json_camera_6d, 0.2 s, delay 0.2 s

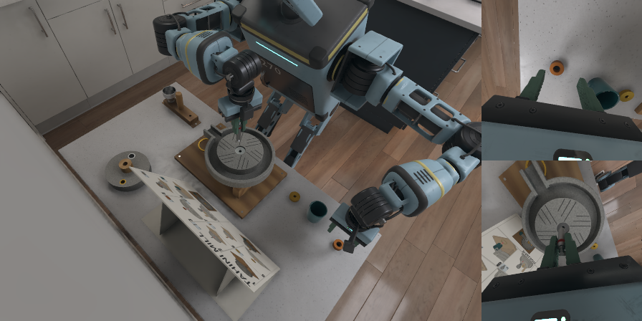R -5 -96 830, -4 57 82, 86 -40 31, 13. L 298 224 831, -4 56 83, -72 -59 36, 60. Base. Camera 864, 4 -57 -82
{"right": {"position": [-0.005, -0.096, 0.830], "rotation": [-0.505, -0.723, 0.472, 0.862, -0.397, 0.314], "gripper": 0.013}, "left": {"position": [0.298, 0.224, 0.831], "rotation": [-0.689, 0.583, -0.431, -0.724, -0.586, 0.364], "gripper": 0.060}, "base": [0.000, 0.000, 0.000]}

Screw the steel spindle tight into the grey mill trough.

{"right": {"position": [0.002, -0.087, 0.825], "rotation": [-0.600, -0.672, 0.434, 0.799, -0.476, 0.368], "gripper": 0.000}, "left": {"position": [0.306, 0.237, 0.837], "rotation": [-0.689, 0.583, -0.431, -0.724, -0.586, 0.364], "gripper": 0.060}, "base": [0.000, 0.000, 0.000]}
